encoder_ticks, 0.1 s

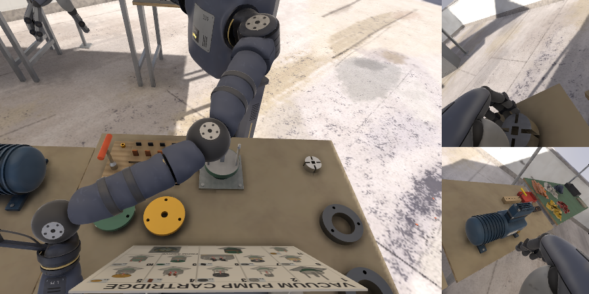R joints 105 33 -75 111 -107 98 -106, 511 -84 1177, 0 0 -100, 100 0 0, 96, tips 15 -12 123, 21 106 124, 4 106 125, -13 107 122, -28 104 102. L joints 70 36 -69 41 38 -66 80, 719 494 880, 11 -5 -99, -41 -91 0, 48, tips 16 -17 124, 22 -79 125, 4 -81 126, -13 -72 122, -28 -74 109. Torso joints 701. Base. Camera 519 706 1490, -39 -53 -75, -84 53 6
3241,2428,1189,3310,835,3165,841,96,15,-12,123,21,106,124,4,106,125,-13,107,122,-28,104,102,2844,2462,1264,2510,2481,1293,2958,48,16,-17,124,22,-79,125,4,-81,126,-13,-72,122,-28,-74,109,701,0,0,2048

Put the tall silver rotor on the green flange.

3241,2429,1189,3312,836,3165,843,96,15,-12,123,21,106,124,4,106,125,-13,107,122,-28,104,102,2852,2477,1269,2538,2485,1278,2946,33,18,-52,113,21,-56,120,4,-65,122,-13,-68,121,-28,-74,109,701,0,0,2048
